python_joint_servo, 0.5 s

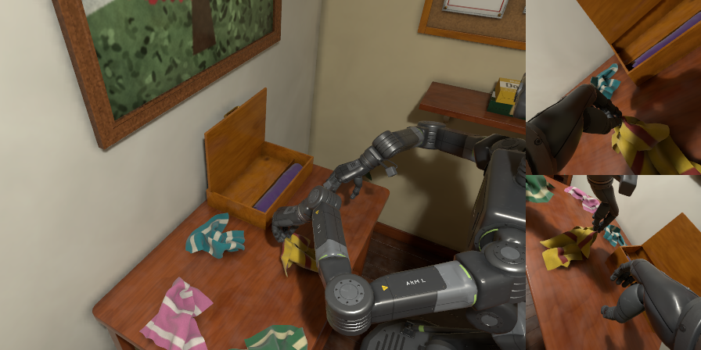R joints 67 43 -63 122 52 -73 38, 454 -79 133, 7 5 -100, 82 57 9, 54, tips 15 13 124, 21 81 125, 4 82 125, -12 82 122, -28 84 109. L joints 82 39 -83 102 46 -75 67, 558 138 104, 3 0 -100, -100 0 -3, 0, tips 16 -39 125, 23 -51 126, 5 -49 125, -12 -47 122, -28 -49 109. Torso joints 263. Camera 237 894 982, 37 -69 -62, -88 -47 0
right.servo_j([1.170, 0.748, -1.099, 2.136, 0.906, -1.279, 0.660])
right.gripper.move(0.054)
right.move_thumb(0.015, 0.013, 0.124)
right.move_index(0.021, 0.081, 0.125)
right.move_middle(0.004, 0.082, 0.125)
right.move_ring(-0.012, 0.082, 0.122)
right.move_little(-0.028, 0.084, 0.109)
left.servo_j([1.436, 0.678, -1.444, 1.787, 0.809, -1.307, 1.170])
left.gripper.move(0.000)
left.move_thumb(0.016, -0.039, 0.125)
left.move_index(0.023, -0.051, 0.126)
left.move_middle(0.005, -0.049, 0.125)
left.move_ring(-0.012, -0.047, 0.122)
left.move_little(-0.028, -0.049, 0.109)
torso.move(0.263)

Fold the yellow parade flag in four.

right.servo_j([1.167, 0.771, -1.090, 2.153, 0.918, -1.276, 0.656])
right.move_thumb(0.015, 0.012, 0.124)
right.move_index(0.021, 0.082, 0.125)
right.move_little(-0.027, 0.084, 0.109)
left.servo_j([1.403, 0.593, -1.485, 1.550, 0.810, -1.165, 1.086])
left.move_thumb(0.018, -0.064, 0.115)
left.move_index(0.020, -0.036, 0.120)
left.move_middle(0.004, -0.044, 0.123)
torso.move(0.262)
